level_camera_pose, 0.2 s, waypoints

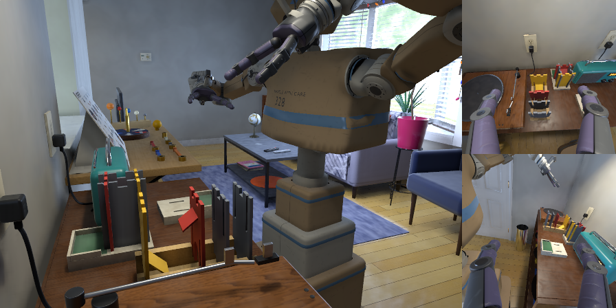R -69 113 1126, 29 23 -93, -93 -17 -33, 126, tips 0 -74 146, 0 74 147. L 24 8 564, -74 62 -25, -32 -1 95, 126, tips 0 75 146, 0 -74 147. Base. Camera 372, 0 25 97, 100 0 0
R483528531529523407407483467126t500500500i500500500 L506502391426562475468499595126t500500500i500500500 B500500500

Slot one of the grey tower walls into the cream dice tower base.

R483533531529522407407483467126 L506507391
